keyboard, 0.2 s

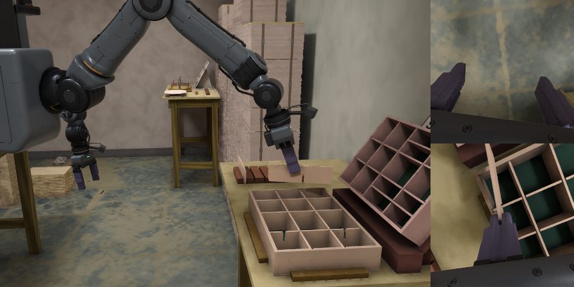R 206 319 935, 34 94 -5, -16 1 -99, 3. L -523 544 1429, 14 99 -3, -23 1 -97, 94. Base. Camera 1291, 0 26 97, 100 1 0

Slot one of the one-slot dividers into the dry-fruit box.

R> d13 s43 e17 x3
